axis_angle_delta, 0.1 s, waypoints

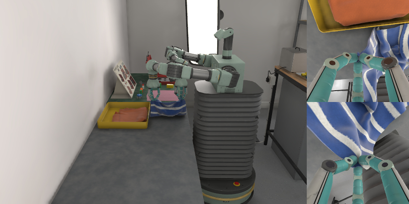R 336 39 880, 0 0 -100, -92 -39 0, 4, tips 0 -9 147, 9 5 146, -9 5 147. L 533 65 880, 0 0 -100, 39 -92 0, 4, tips 0 12 146, 8 -3 147, -8 -4 146. Base. Camera 451 1816 1542, 4 -93 -37, -100 -4 -2

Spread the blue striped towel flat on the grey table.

right position: 0.4 -1.5 5.4; rotation: -0.01 0.06 1.00 1.3; gripper: 2.4; thumb: 0.0 2.3 -1.5; index: -2.8 -1.6 -2.3; middle: 3.1 -1.8 -2.4
left position: 0.5 0.4 5.3; rotation: -0.01 0.02 1.00 3.5; gripper: 2.2; thumb: 0.0 -2.1 -1.3; index: -3.0 1.6 -2.5; middle: 2.9 1.6 -2.4
base: 0.0 0.0 0.0
